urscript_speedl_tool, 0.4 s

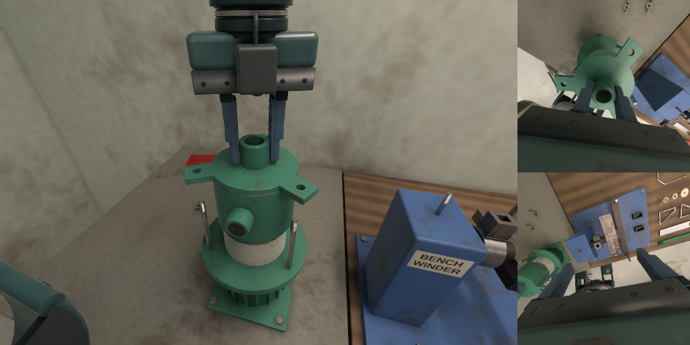R 330 36 206, 0 100 0, 93 0 -36, 110. L -5 131 238, 1 100 0, 99 -1 11, 35. Base. Head 21 34. Camera 417, 0 57 82, 100 0 0

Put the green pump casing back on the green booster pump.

speedl(in_tool([0.000, 0.000, 0.000, 0.00, 0.00, 0.00]), a=5) # right
rq_move(0) # right
speedl(in_tool([0.002, 0.001, 0.010, 0.00, 0.00, 0.02]), a=5) # left
rq_move(252) # left
set_base([0.000, 0.000, 0.000])
set_head([0.00, 0.00])
